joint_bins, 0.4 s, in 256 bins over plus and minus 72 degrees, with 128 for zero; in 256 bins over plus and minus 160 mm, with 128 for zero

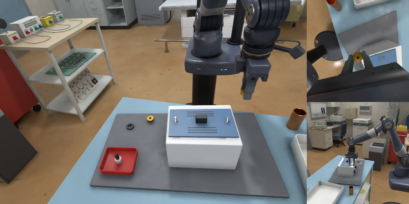R joints -14 37 76 0 67 -80, 537 120 987, -1 0 -100, 100 6 -1, 29. Torso joints 507. Base. Camera 1026 -7 1345, -73 -25 -63, -23 97 -12

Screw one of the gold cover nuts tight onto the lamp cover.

139 143 102 128 139 103 54 128 128 128 128
